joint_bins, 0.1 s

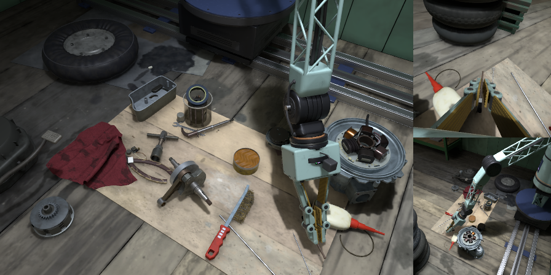R joints -42 111 52 -7 -21 3, 745 671 59, 43 45 -79, 73 -68 1, 7. Torso joints 9. Camera 1244 644 880, -56 -36 -74, -54 84 1

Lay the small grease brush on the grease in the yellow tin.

131 123 144 123 117 127 0 128
